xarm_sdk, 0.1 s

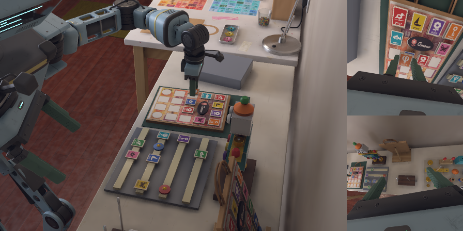R 609 -209 452, 54 36 -76, 50 -87 -5, 110. L 442 540 68, -1 0 -100, 32 -95 -1, 33. Base. Camera 1055 -569 951, -42 66 -62, 85 53 -1
right.set_servo_cartesian([609.4, -209.1, 452.1, -176.0, -40.6, 27.4])
right.set_gripper_position(850)
left.set_servo_cartesian([441.7, 540.5, 68.1, -179.6, 0.2, 18.7])
left.set_gripper_position(256)
base.move(0.0, 0.0, 0.0)

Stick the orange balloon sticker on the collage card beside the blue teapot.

right.set_servo_cartesian([609.8, -209.5, 452.0, -176.1, -40.5, 27.4])
left.set_servo_cartesian([426.3, 566.7, 61.2, -179.3, 0.5, 19.2])
left.set_gripper_position(211)
